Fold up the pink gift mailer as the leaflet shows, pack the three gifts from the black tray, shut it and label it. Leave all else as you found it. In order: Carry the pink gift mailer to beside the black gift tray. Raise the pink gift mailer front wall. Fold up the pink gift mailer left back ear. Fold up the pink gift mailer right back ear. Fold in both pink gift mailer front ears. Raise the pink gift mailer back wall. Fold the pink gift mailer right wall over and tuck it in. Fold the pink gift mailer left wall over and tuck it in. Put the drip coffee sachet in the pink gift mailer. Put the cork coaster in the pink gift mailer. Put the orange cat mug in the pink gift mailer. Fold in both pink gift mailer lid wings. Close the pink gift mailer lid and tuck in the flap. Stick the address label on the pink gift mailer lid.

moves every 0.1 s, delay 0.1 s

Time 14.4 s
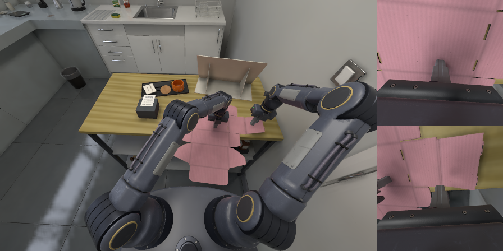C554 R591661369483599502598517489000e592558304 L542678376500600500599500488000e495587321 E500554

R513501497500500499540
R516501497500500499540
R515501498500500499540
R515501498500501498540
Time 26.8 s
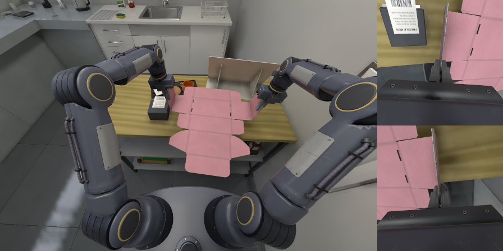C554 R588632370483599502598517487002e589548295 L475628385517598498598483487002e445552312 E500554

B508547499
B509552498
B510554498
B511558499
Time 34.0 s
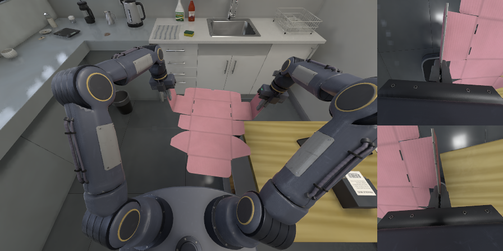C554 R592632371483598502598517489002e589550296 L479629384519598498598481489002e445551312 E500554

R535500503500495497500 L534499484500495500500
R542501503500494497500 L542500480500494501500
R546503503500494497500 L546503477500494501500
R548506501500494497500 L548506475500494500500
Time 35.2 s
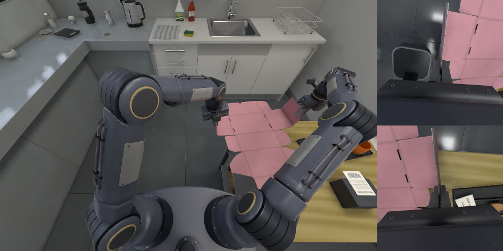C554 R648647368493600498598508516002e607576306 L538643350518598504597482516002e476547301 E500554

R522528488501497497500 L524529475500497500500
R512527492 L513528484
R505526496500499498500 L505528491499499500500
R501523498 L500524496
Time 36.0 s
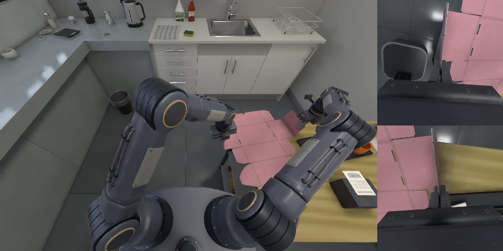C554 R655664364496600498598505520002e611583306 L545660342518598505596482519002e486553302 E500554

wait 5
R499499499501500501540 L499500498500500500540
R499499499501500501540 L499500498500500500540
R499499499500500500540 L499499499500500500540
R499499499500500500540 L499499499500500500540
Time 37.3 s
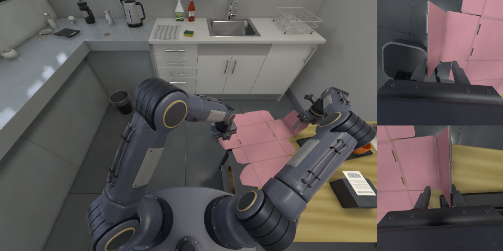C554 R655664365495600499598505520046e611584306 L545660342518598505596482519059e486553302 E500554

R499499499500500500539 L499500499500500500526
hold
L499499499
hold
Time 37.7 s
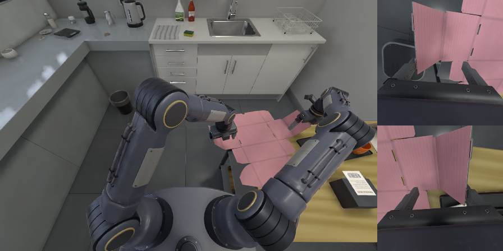C554 R655665365495600498598506520100e611584306 L545661342518598505596482519100e486553302 E500554

hold
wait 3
R501497499 L497499499
R504496500 L493497498
R507492500 L490492498
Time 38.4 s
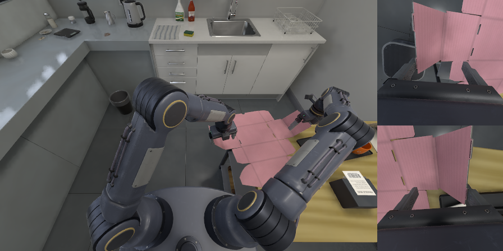C554 R656664365495600498598506520100e611584306 L545660342518598504596482519100e486553302 E500554

R509484501 L488484497
R506472500 L488473497
R499461500 L490462497
R486461499501497499500 L488463495501505501500
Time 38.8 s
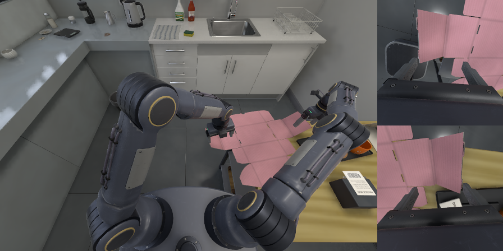C554 R659656365494600498598506520100e611587307 L540652341518598505596482519100e481548299 E500554

R469475498501490499500 L481477493502515503500
R455487497500485500500 L474490491503522505500
R448494497500484500500 L470497491505525506500
R445496497501484500500 L469500489505526506500
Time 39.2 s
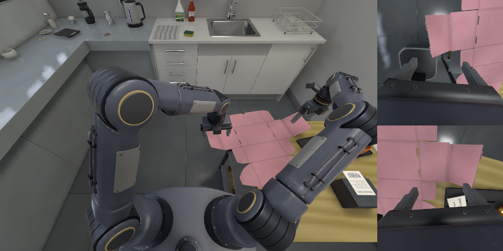C554 R642646365496600498592505538100e604567301 L530643338513599505599488490100e470541294 E500554

R446496497501485500500 L468500489505525506500
R446496497500484500500 L467500489505525506500
R446496497500484500500 L468500489504526506500
R446496497501484500500 L468500490504525506460
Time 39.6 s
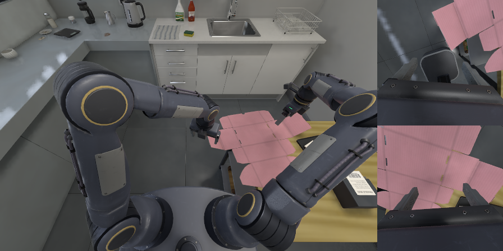C554 R622645364496600498583504556100e599558297 L518643334507599508590497457100e464538292 E500554

R445496498501484500500 L466500490505525506460
R446497498500484500500e490490496 L465500489505525506460
R445497497500484500500 L464499488505526506500
R445498497501484500500 L463499488505526506500
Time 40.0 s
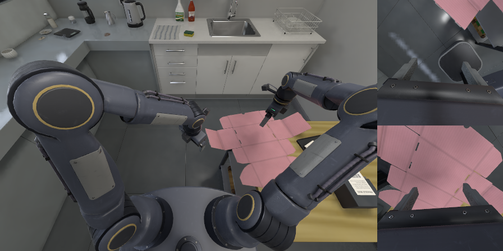C554 R599644363497600498566503575100e593551294 L504644330503599513567508426096e454535288 E500554

R446498498501484499500 L463499489505525506460
R446499498500483499500 L463500489504525506460
R445499498500483500500 L463500489504526507460
R445499498501483500500 L463499489505526507460
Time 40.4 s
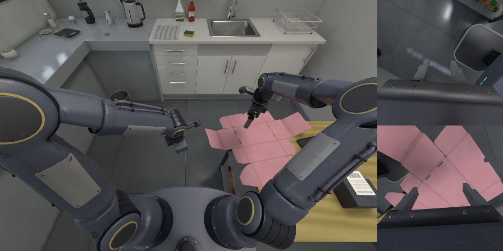C554 R576644363499600498546502589100e588548295 L488644325500598520533518408038e443533281 E500554

R445499498501482500500 L464499489505526506469
R445499498501482500500 L472499490504520505500
R446499498500483500500 L486499495
R446500498500483500500 L497500498500502501500
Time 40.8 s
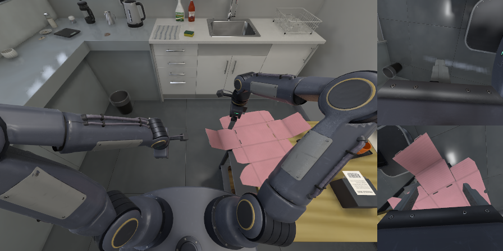C554 R553644362500600500521501598100e582547299 L475643321500597526500526403000e432532271 E500554

R446500499501483500500 L500500500
R458499498501487500500
R479499498500493500500
hold
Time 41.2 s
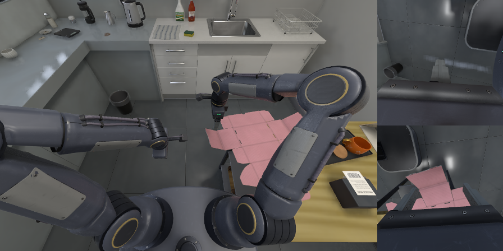C554 R533644362500600500499500600100e574549306 L475644321500597526500526403000e432532271 E500554

hold
hold
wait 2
R501499499
hold
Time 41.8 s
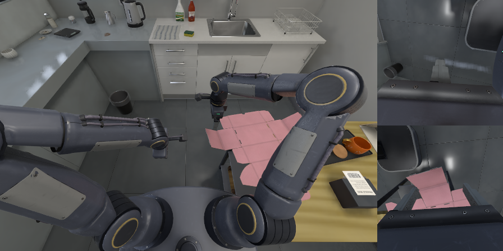C554 R533644362500600500499500600100e574549306 L475644321500597526500526403000e432532271 E500554

R501499499
hold
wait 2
B501502497
B503507491
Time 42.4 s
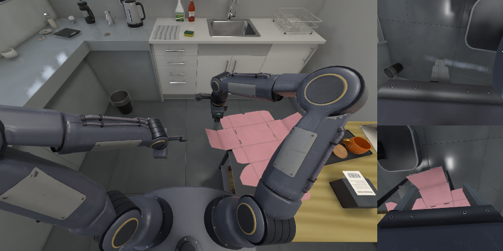C554 R533644362500600500499500600100e574549305 L475644322500597526500526403000e432532271 E500554

B506512485
B509517479
B512521472
B514526466
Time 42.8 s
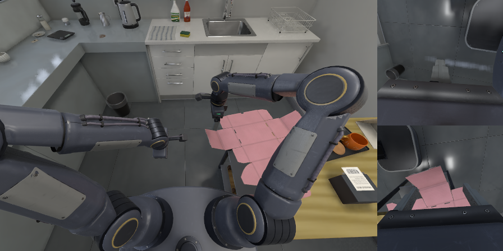C554 R533644362500600500499500600100e573549306 L475643322500597526500526403000e432532271 E500554

B516530460
B518534455
B521538450
B524543444
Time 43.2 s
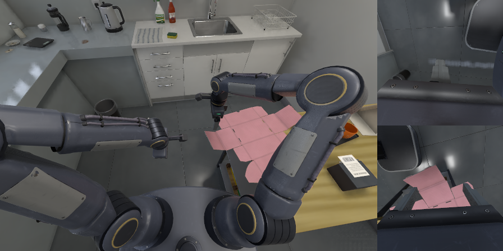C554 R533644362500600500499500600100e572549306 L475643322500597526500526403000e430532274 E500554

B526545441
B528548436
B529551432
B531554427
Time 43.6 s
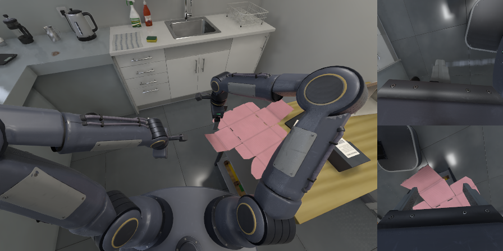C554 R533644362500600500499500600100e572549305 L475643322500597526500526403000e429532275 E500554

B532555426
B535559421
B535560421
B537562417
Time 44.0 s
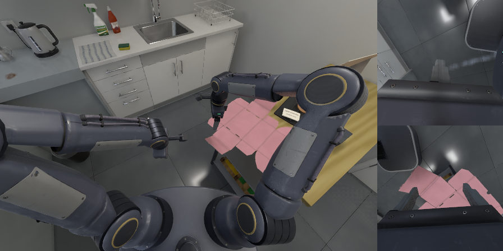C554 R533644362500600500499500600100e574549306 L475644322500597526500526403000e432532271 E500554

B538563415
B538564414
B538564413
B538564414
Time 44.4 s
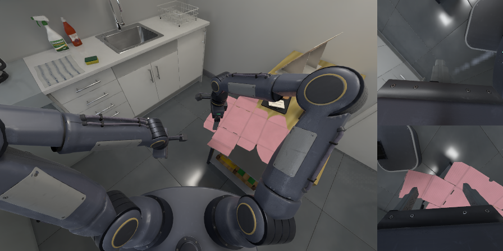C554 R533644362500600500499500600100e573549305 L475644322500597526500526403000e430532275 E500554

B538564414
B538563415
B537562416
B535560420
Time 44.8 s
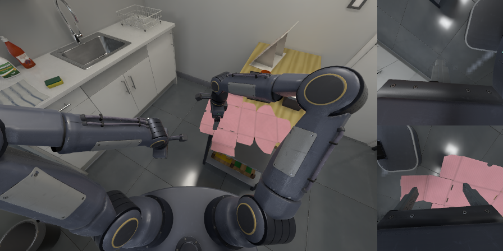C554 R533644362500600500499500600100e573549305 L475644322500597526500526403000e430532275 E500554

B535559421
B534557424
B531553429
B529551432
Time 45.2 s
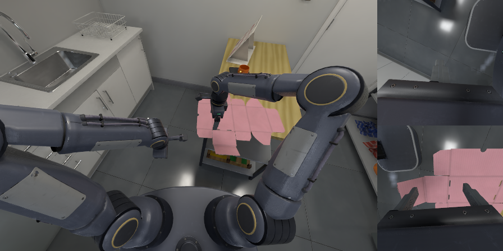C554 R533644362500600500499500600100e574549306 L475644322500597525500525403000e433532271 E500554

L501499498 B527548436
B526546440
B524543443
B521538450
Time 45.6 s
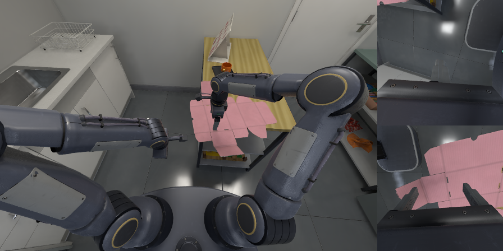C554 R533644362500600500499500600100e573549305 L475643321500597526500526403000e431532273 E500554

B519534454
B517530460
B514526466
B511522473
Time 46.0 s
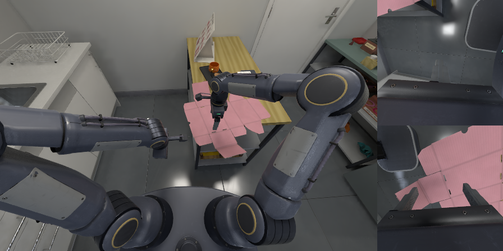C554 R533644362500600500499500600100e574549305 L475643321500597526500526403000e432532271 E500554

B509517478
B506512484
B503507490
hold
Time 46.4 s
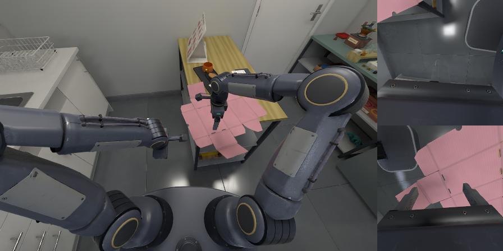C554 R533644362500600500499500600100e574549305 L475644321500597525500525403000e432532270 E500554

hold
hold
hold
hold
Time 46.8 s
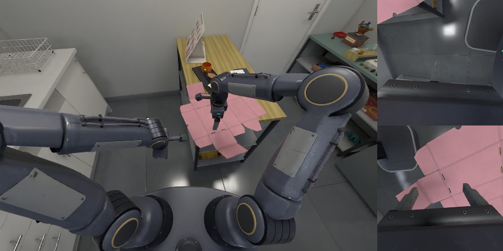C554 R533644362500600500499500600100e574549305 L475643321500597526500526403000e432532271 E500554

hold
B502504495
B504510487
B507517479
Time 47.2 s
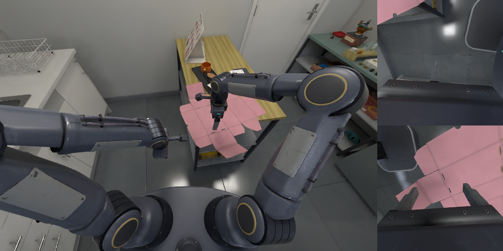C554 R533644362500600500499500600100e573549306 L475643322500597526500526403000e432532270 E500554

B510524471
B513529463
B516535456
B519541448
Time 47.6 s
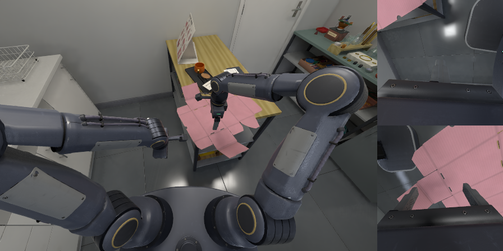C554 R533644362500600500499500600100e574549306 L475643322500597526500526403000e433532269 E500554

B521546441
B523549437
B526554430
B528557426
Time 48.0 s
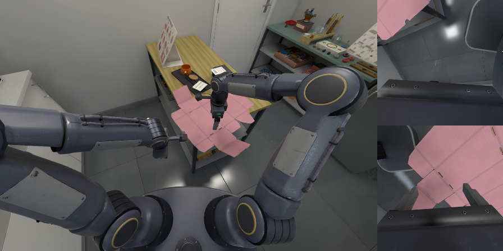C554 R533644362500600500499500600100e573549306 L475643322500597526500526403000e432532271 E500554

B530560422
B531562420
B531563419
B532565416
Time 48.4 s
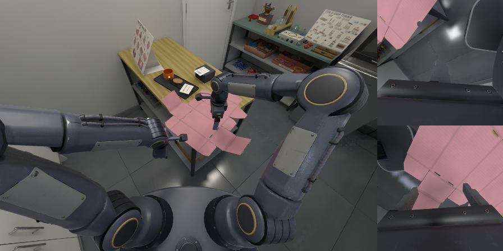C554 R533644362500600500499500600100e575549307 L475643322500597526500526403000e435532268 E500554

B532565416
B531563419
B531563418
B530560422
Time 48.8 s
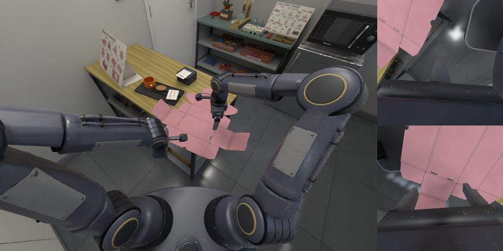C554 R533644362500600500499500600100e575549307 L475643322500597526500526403000e435532268 E500554

B528557426
B527555429
B524551435
B523548438
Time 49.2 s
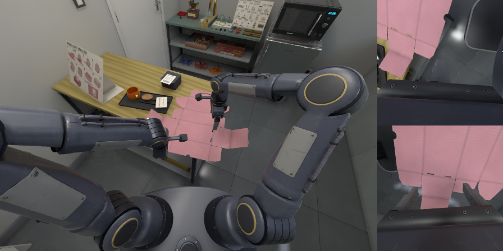C554 R533644362500600500499500600100e574549306 L475644321500597525500525403000e432532271 E500554

B520544444
B517537453
B514532460
B511525468
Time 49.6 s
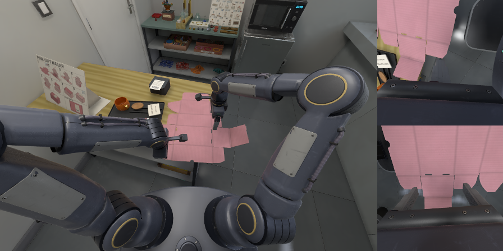C554 R533644362500600500499500600100e574549305 L475644321500597525500525403000e432532270 E500554

B508519476
B505512484
B503506492
hold
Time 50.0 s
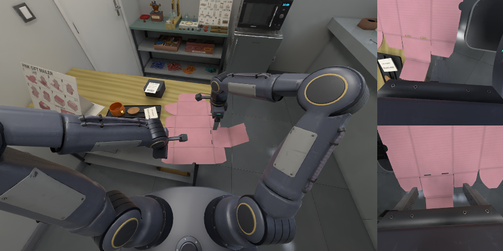C554 R533644362500600500499500600100e574549305 L475643321500597526500526403000e432532271 E500554

hold
hold
hold
R491515509 L509513491
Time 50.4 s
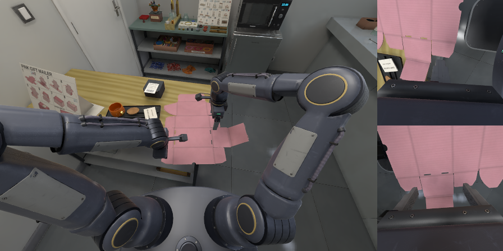C554 R533644362500600500499500600100e574549305 L475643321500597526500526403000e432532271 E500554

R482531520 L518526483
R478538525500499500500 L521532480
R479537523 L520532481
R482536519 L518533482
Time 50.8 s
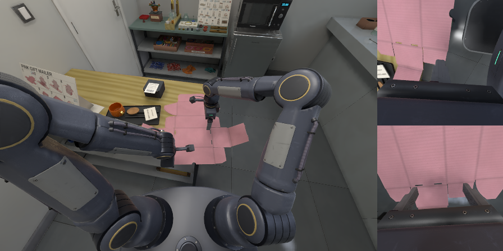C554 R525658371500600499499501600100e566560318 L483656314500597526500526403000e446533281 E500554

R485535515 L515534485
R492530508 L508531492500499499500
R496527503 L502530496500498500500
R499524500 L499529498e540519519
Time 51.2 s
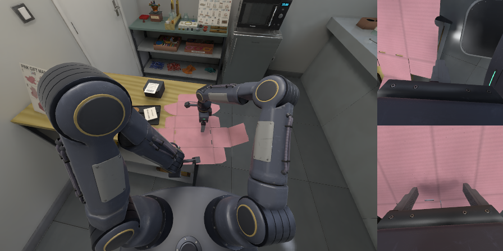C554 R520673376500600499499501600100e561569326 L487670310499597525501525403000e471538287 E500554

R500521499 L499529499501499500500e518526539
R500517500 L500529502502500499500e505531549
R499509500 L501526509504500499500e501532545
L501520514505500499500e500526532
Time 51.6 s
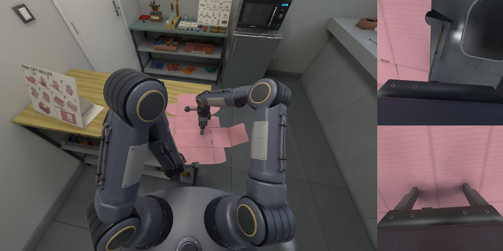C554 R520678376500600500499500600100e560572329 L487682311499596527501527404000e476547301 E500554

L501503511504500499500e498506507
L500486506503500500500e495487486
L499474506503500500500e493474470
L499469508503500500500e492470461
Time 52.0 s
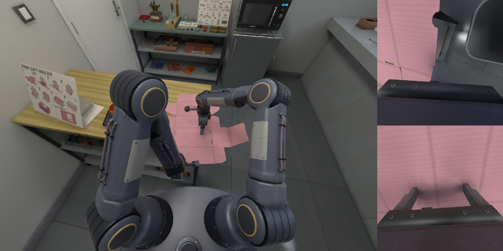C554 R520678377500600500499500600100e560572329 L487681315499595532502532405000e476550306 E500554

L500467515506500500500
R500508498500499500500 L500466522509500500500
L500468528510500500500
L500473533509499500500
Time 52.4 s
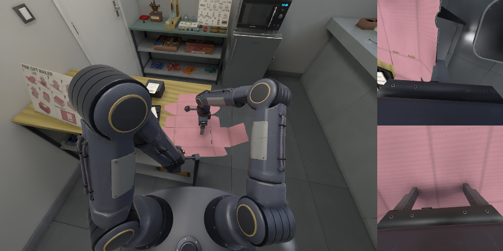C554 R520678377500600500499500600100e560572329 L487666323499591542501542409000e470537288 E500554

L499481536503499500500
L499488537497500500500e482499507
L500494539492500500500e469506525
L499500538489500500500e465513537
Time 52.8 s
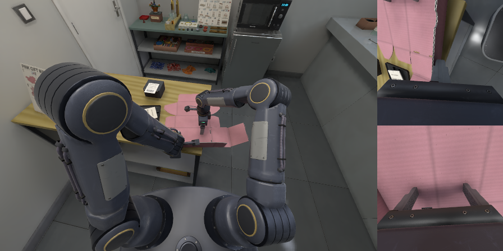C554 R520678377500600500499500600100e560572329 L487660338499592540501540408000e461537291 E500554

L499509537487500499500e469520542
L499511528487500499500e474523538
L500500502489500499500
L500489478491500500500
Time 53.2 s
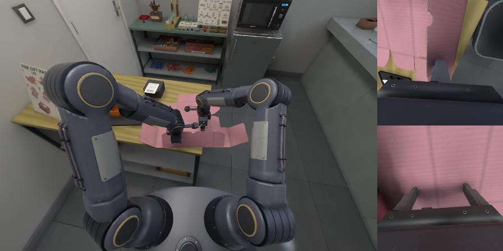C554 R520678376500600500499500600100e560572328 L487663349500597523502523403000e452543303 E500554

L500488465493500500500
L499489467494500500500
L493475481490500500500
L487463496487497499500
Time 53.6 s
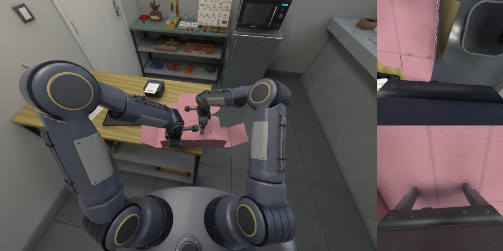C554 R520678377500600500499500600100e560572329 L486658336499599512501512401000e445541300 E500554

L483469511490487498500
L482484522495477499500
L482496531498471500500
L481502535500469500500
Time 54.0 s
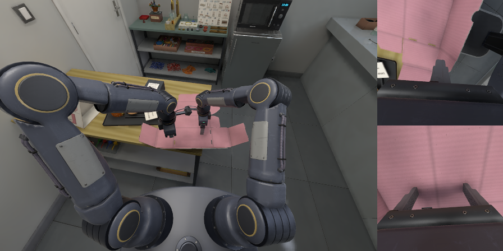C554 R521678377500600500499500600100e560572329 L479647342500600500525500403000e437541296 E500554

L480504537500468500500
L481504536500469500500
L481504536500468501500
L481504536500468501500
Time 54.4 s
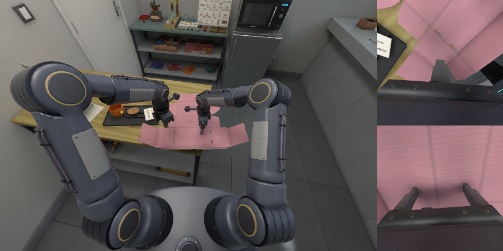C554 R521678376500600500499500600100e560572328 L470649360500600499571499430000e439545304 E500554

L481505536501468500500
L482508534501469500500
L486515528501474500500
L490523522501477500500
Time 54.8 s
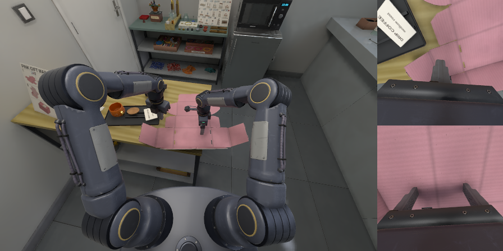C554 R521678376500600500499500600100e560572328 L463652373500600500593500463000e441550310 E500554

L494531515500481500500
L497536510500484500500
L497540508501484500500
L498536507501486500500
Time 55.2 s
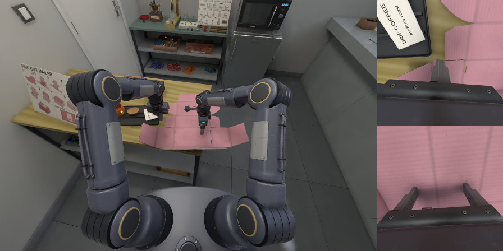C554 R520678376500600500499500600100e560572328 L460667380500600499600500491000e444558319 E500554

L499521504500491500500
L500506501
hold
hold
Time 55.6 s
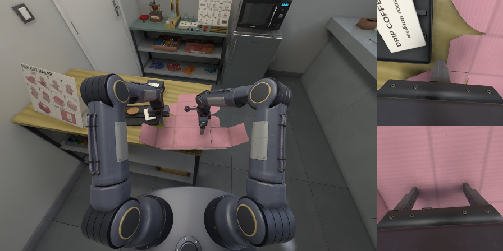C554 R520678376500600500499500600100e560572328 L460674381500600500600500502000e446564324 E500554

hold
hold
L501499500
hold
L501500500
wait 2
L500501500
L499509500
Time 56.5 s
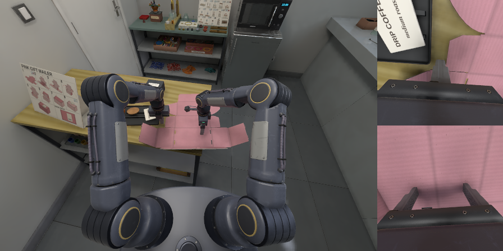C554 R520678376500600500499500600100e560572328 L460674381500600500600500502000e446564324 E500554

L499516501
L502512501
L506502500
L511500500
